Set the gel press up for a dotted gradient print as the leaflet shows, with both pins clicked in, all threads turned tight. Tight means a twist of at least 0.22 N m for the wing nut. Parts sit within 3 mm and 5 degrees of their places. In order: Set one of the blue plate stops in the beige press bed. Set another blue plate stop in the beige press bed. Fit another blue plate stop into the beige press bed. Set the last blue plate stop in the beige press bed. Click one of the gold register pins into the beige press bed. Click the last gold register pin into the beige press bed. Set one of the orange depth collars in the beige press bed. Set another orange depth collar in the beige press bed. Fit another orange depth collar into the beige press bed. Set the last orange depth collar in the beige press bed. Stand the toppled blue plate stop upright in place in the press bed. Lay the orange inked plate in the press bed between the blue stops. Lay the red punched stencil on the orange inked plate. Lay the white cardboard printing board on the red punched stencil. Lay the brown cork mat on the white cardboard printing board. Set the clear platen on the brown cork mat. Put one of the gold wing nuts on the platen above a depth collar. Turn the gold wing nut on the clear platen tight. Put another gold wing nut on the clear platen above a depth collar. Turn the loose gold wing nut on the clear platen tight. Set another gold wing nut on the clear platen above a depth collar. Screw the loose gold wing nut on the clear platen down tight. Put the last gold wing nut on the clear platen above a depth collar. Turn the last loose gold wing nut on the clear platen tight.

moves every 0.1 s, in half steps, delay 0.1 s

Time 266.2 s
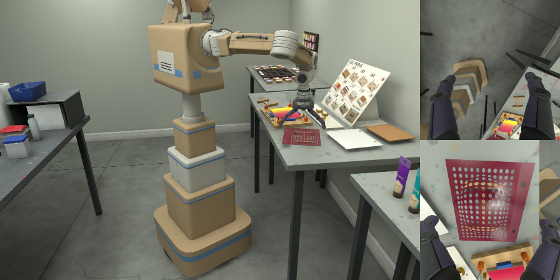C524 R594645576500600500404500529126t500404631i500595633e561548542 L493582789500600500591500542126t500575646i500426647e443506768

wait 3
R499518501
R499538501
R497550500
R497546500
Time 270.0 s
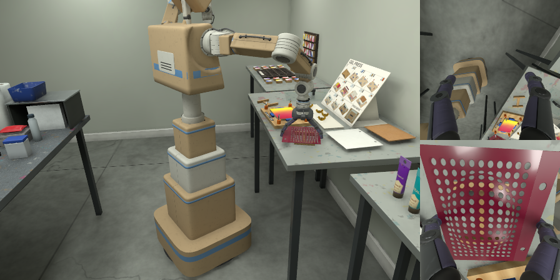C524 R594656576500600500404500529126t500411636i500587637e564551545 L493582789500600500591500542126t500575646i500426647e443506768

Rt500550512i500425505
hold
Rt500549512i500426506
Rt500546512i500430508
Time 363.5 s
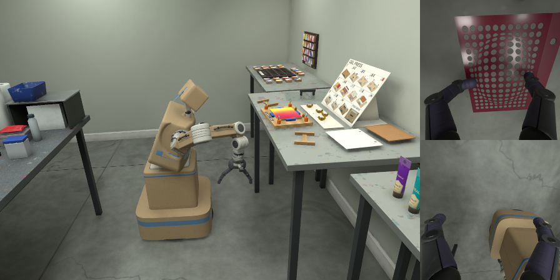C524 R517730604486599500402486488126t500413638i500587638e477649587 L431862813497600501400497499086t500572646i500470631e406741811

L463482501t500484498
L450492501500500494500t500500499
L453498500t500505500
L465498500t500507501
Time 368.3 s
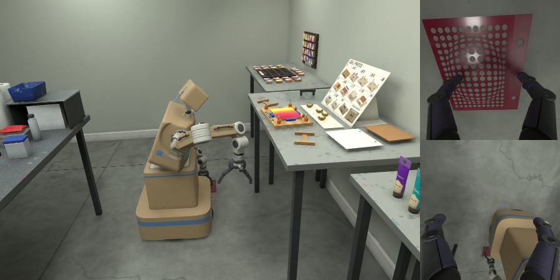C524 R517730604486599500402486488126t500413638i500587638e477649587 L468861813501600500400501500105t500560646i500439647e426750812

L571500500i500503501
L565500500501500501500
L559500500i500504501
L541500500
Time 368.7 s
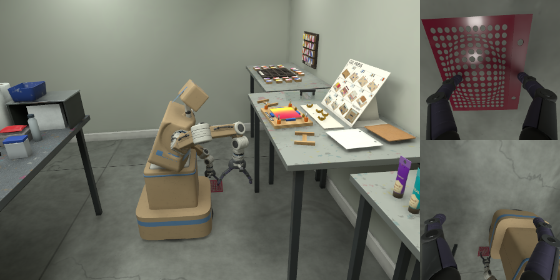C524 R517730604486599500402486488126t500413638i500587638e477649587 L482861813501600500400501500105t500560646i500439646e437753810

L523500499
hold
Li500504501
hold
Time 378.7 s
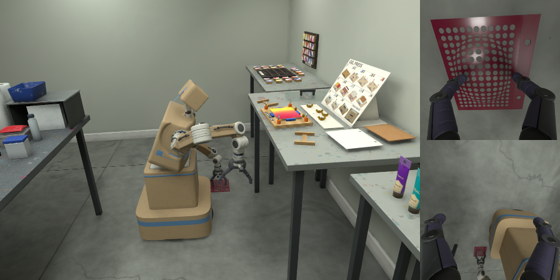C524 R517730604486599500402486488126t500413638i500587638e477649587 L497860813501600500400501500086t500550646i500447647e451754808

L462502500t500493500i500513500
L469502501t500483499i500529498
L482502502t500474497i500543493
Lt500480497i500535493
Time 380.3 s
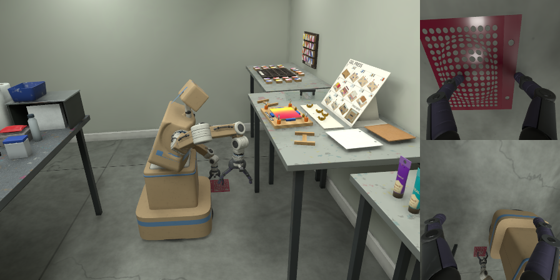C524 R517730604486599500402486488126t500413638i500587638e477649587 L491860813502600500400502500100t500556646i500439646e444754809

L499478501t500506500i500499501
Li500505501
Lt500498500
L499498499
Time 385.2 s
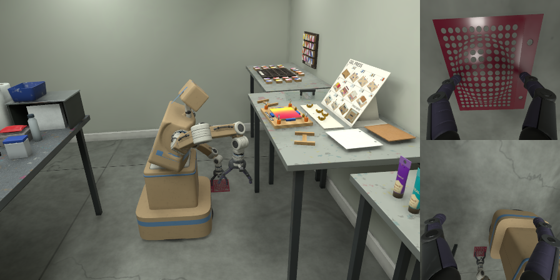C524 R517730604486599500402486488126t500413638i500587638e477649587 L499860813501600500400501500111t500564646i500436647e452754808

hold
L500500500
hold
L499502499
L499502499
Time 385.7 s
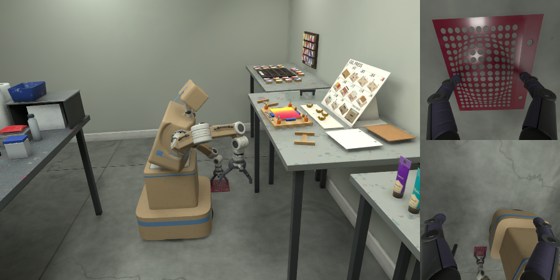C524 R517730604486599500402486488126t500413638i500587638e477649587 L499861813501600500400501500112t500565646i500436647e453754808

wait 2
L493502499i500499500
L482502499
L473502500
L469502501
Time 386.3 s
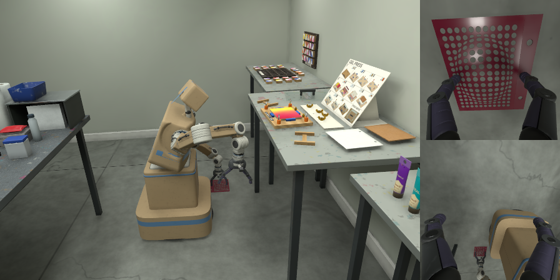C524 R517730604486599500402486488126t500413638i500587638e477649587 L497861813500600500400500500112t500564646i500435647e452754808

L470502500
L469502501t500501500
L475502501
hold
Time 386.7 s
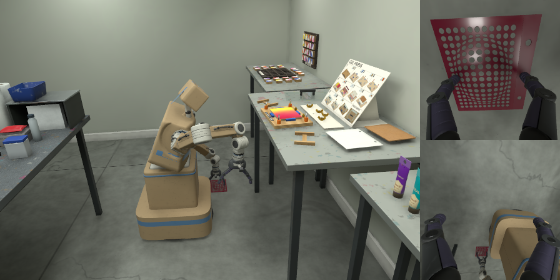C524 R517730604486599500402486488126t500413638i500587638e477649587 L492861813500600500400500500114t500565646i500434646e446754809

Li500502501
Li500503501
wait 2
Li500504500
Lt500498500
hold
Li500503501
hold
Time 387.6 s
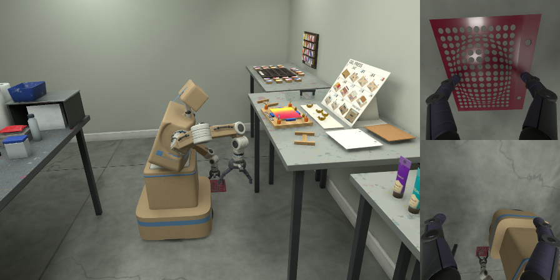C524 R517730604486599500402486488126t500413638i500587638e477649587 L490861813500600500400500500114t500566645i500436646e445754809

Lt500497501
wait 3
Lt500497501
hold
hold
Li500504502
Lt500496502
hold
hold
Lt500497501i500502501
Lt500494501i500508502
Lt500489501i500516502
Lt500483502i500525502
Li500522502
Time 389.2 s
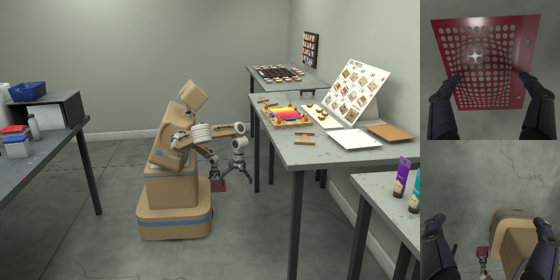C524 R517730604486599500402486488126t500413638i500587638e477649587 L490860813501600500400501500109t500563647i500438648e444754809

Lt500492501i500513501
Lt500499500i500502500
Lt500504500i500496500
Lt500502497i500499500
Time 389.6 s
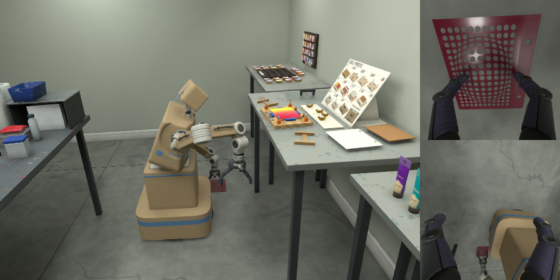C524 R517730604486599500402486488126t500413638i500587638e477649587 L491860813501600500400501500086t500554648i500451648e444754809

Lt500503496
Lt500501494i500500501
Lt500500499i500501502
Lt500499502
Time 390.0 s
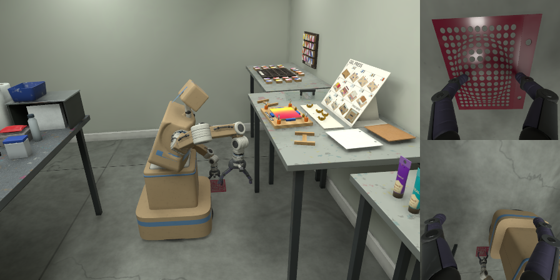C524 R517730604486599500402486488126t500413638i500587638e477649587 L490860813502600500400502500089t500556644i500450648e443754809

Li500501503
hold
Li500501502
Li500501500
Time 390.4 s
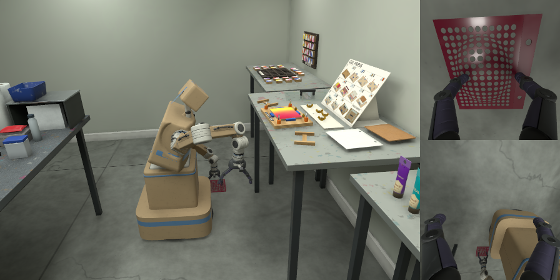C524 R517730604486599500402486488126t500413638i500587638e477649587 L490860813503600500400503500088t500555646i500451650e443754810

Li500500499
Li500500498
Li500500498
hold
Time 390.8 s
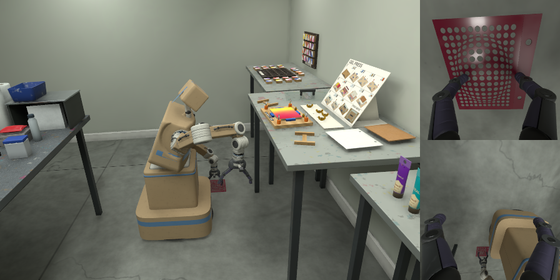C524 R517730604486599500402486488126t500413638i500587638e477649587 L490860813503600500400503500088t500555646i500450648e443754809

Lt500499500
Li500502501
Lt500498501i500502503
Li500503504
Li500504505
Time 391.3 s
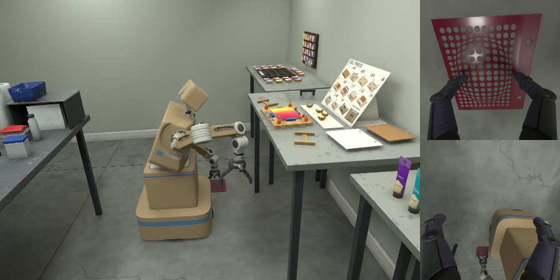C524 R517730604486599500402486488126t500413638i500587638e477649587 L490860813502600500400502500088t500555646i500450647e444754809

Lt500501499i500500501
Lt500501499i500499499
Li500498497
Li500499497
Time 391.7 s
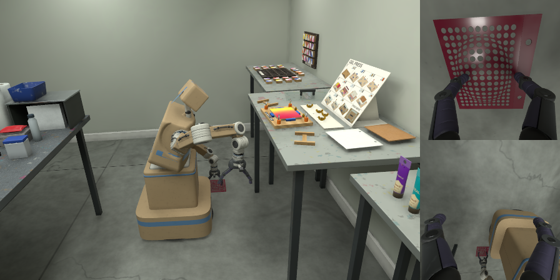C524 R517730604486599500402486488126t500413638i500587638e477649587 L490860813503600500400503500087t500554646i500450649e443754809

hold
Lt500501501
L500498500499500499500t500502501i500501502
L500498500500500497500i500503504
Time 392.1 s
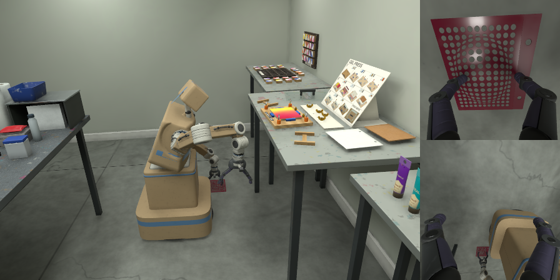C524 R517730604486599500402486488126t500413638i500587638e477649587 L490861813501600500400501500088t500554646i500449646e444754809

Lt500502501i500502504
hold
Lt500499500i500501501
Lt500498499i500501500
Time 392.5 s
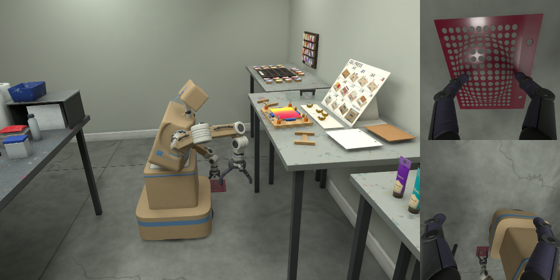C524 R517730604486599500402486488126t500413638i500587638e477649587 L491860813503600500400503500089t500557647i500451650e443754809

L497504500500500500500t500497498i500501499
L497504500500500497500t500496498i500501498
Lt500496498i500501497
Li500502498
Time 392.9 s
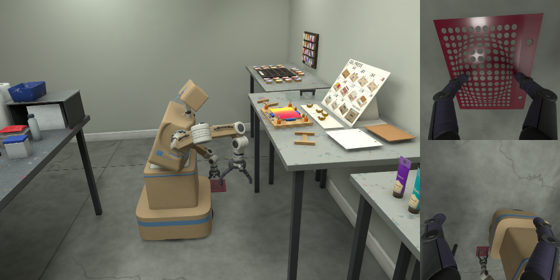C524 R517730604486599500402486488126t500413638i500587638e477649587 L490860813504600500400504500088t500555645i500450649e442754810

Lt500497501i500499500
Lt500498503
L500502500t500499505i500499502
Lt500497505
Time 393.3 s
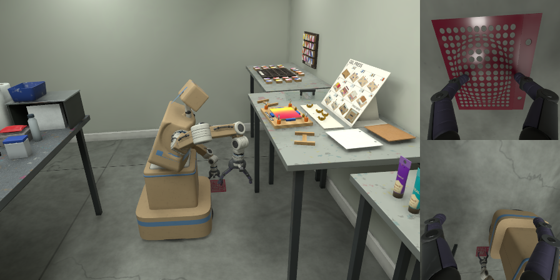C524 R517730604486599500402486488126t500413638i500587638e477649587 L490860813503600500400503500086t500553645i500451648e442754809

Lt500498504
Lt500503502
Lt500506499
Lt500509496
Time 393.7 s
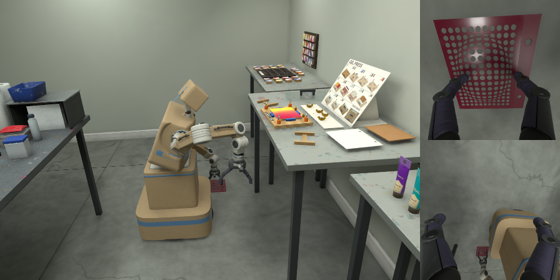C524 R517730604486599500402486488126t500413638i500587638e477649587 L491860813502600500400502500087t500554649i500451649e443754809

L494510500t500509493
Lt500506492
Lt500499493
Lt500494500
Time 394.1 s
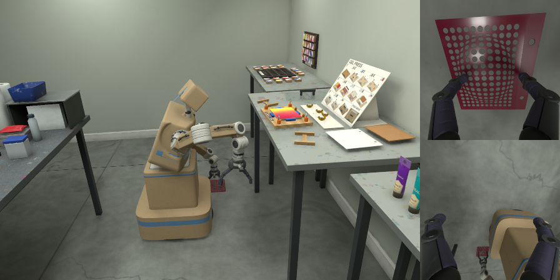C524 R517730604486599500402486488126t500413638i500587638e477649587 L491860813504600500400504500096t500563643i500450648e442754810

Lt500493504
Lt500495506
Lt500496504i500502501
Lt500494505
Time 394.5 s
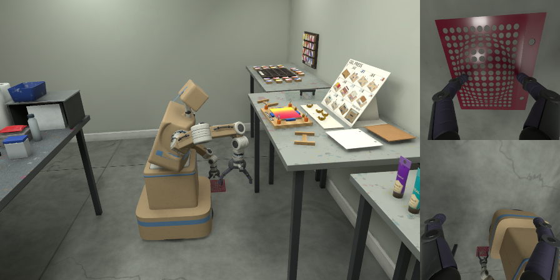C524 R517730604486599500402486488126t500413638i500587638e477649587 L490860813505600500400505500091t500558644i500450649e442754810

Lt500492505i500503501
L500500500500500500500t500497502
L500504500t500496501i500502500
L500506500499500499500t500498498i500500499
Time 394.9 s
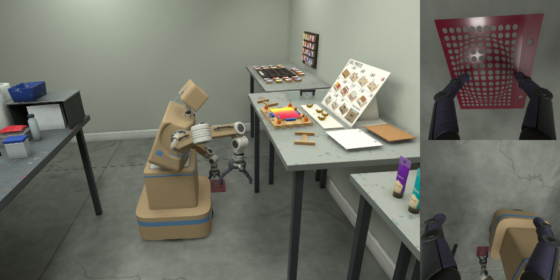C524 R517730604486599500402486488126t500413638i500587638e477649587 L490860813502600500400502500088t500555648i500451649e443754810

Lt500501497i500498498
Li500498498
Lt500502497i500496499
Lt500502499i500496501
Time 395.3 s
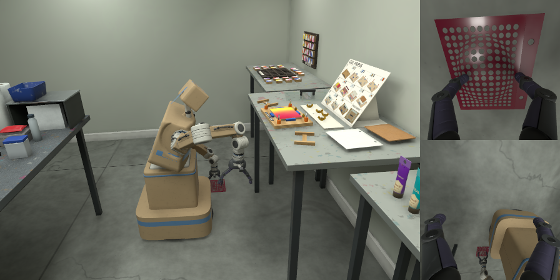C524 R517730604486599500402486488126t500413638i500587638e477649587 L491860813503600500400503500087t500555645i500452647e443754809

Lt500490501i500509499
Lt500490501i500510499
Lt500490501i500510499
Lt500490501
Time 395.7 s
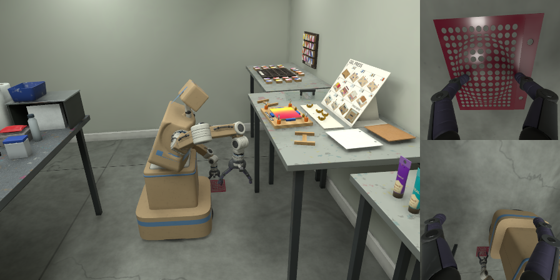C524 R517730604486599500402486488126t500413638i500587638e477649587 L490860813502600500400502500081t500553645i500455647e443754809

Lt500490500
Lt500490500i500502500
Lt500490500
Lt500490500
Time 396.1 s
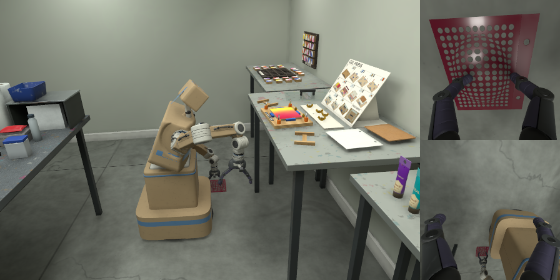C524 R517730604486599500402486488126t500413638i500587638e477649587 L490860813502600500400502500069t500545645i500459646e444754809

Lt500491500
Lt500493501
L501502499t500496501
hold
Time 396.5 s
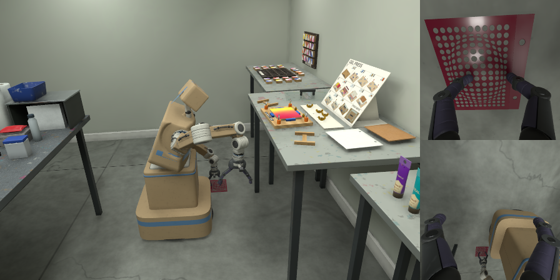C524 R517730604486599500402486488126t500413638i500587638e477649587 L490860813502600500400502500061t500538645i500460646e444754809

L501502499500500497500t500507500
Lt500509500
Lt500511500
Lt500510500
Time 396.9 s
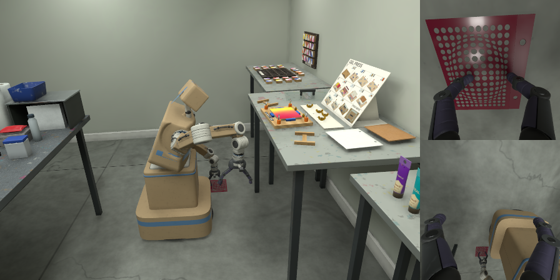C524 R517730604486599500402486488126t500413638i500587638e477649587 L491860813502600500400502500063t500541646i500461646e444754809

hold
L497502500t500501500
Lt500493501
Lt500490500
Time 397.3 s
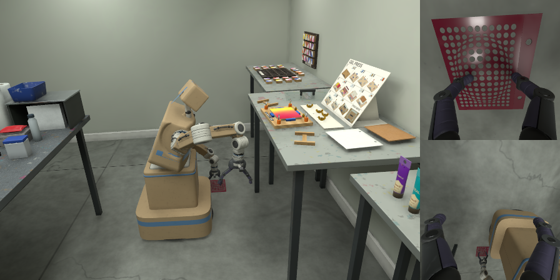C524 R517730604486599500402486488126t500413638i500587638e477649587 L491860813502600500400502500071t500548646i500461646e444754809

Lt500489500
Lt500488499
Lt500489499
Lt500490499
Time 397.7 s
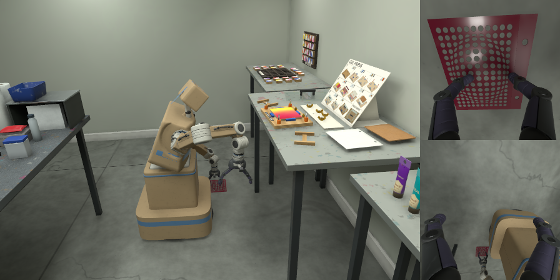C524 R517730604486599500402486488126t500413638i500587638e477649587 L490860813501600500400501500064t500541646i500461646e444754809

Lt500494500
Lt500500501
Lt500504502
Lt500507501
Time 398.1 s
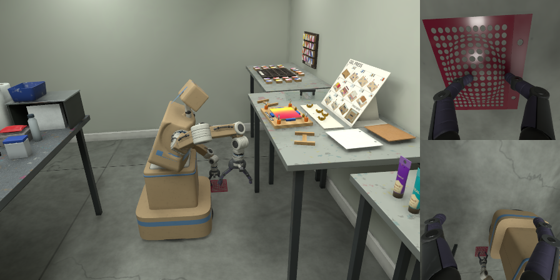C524 R517730604486599500402486488126t500413638i500587638e477649587 L490860813502600500400502500058t500536645i500461646e444754809

Lt500509501
Lt500512500
Lt500512500
Lt500511500
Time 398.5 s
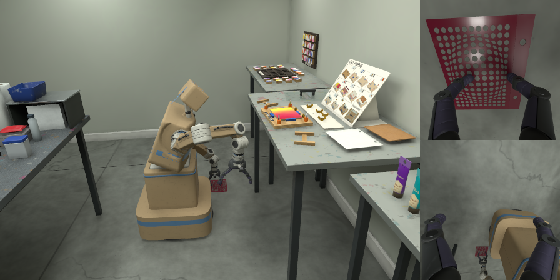C524 R517730604486599500402486488126t500413638i500587638e477649587 L491860813502600500400502500064t500541646i500461646e444754809

L500498500500500500500t500505500
Lt500498501
Lt500490500
hold
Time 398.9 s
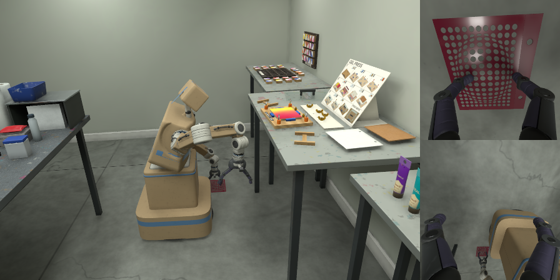C524 R517730604486599500402486488126t500413638i500587638e477649587 L491860813501600500400501500072t500550646i500461646e444754809

Lt500488500
Lt500489499
Lt500491499
Lt500496499
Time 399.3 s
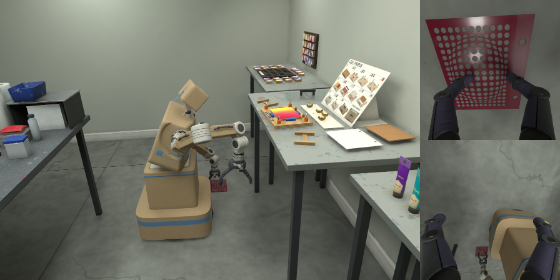C524 R517730604486599500402486488126t500413638i500587638e477649587 L491860813501600500400501500059t500537646i500461646e444754809

Lt500505500
Lt500511501
Lt500512501
L500500500t500512500
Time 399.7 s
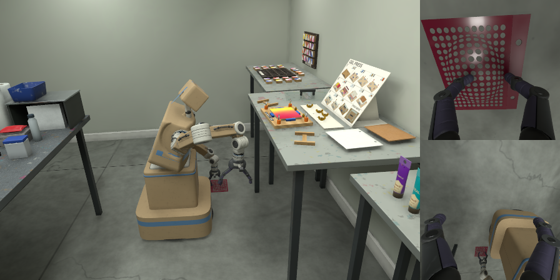C524 R517730604486599500402486488126t500413638i500587638e477649587 L491860813502600500400502500059t500537645i500461646e444754809

L500502500t500511500
L499502499499500501500t500506500
L499502499t500500501
L499502499500500500500t500490501
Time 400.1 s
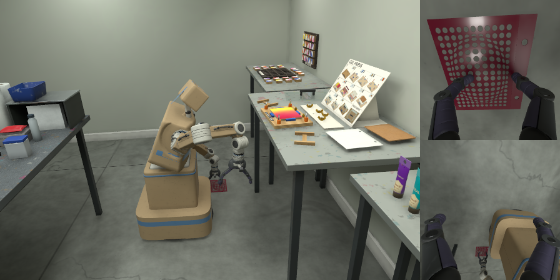C524 R517730604486599500402486488126t500413638i500587638e477649587 L491860813501600500400501500072t500550646i500462646e445754809

Lt500488500
Lt500488500
Lt500488499
Lt500488499
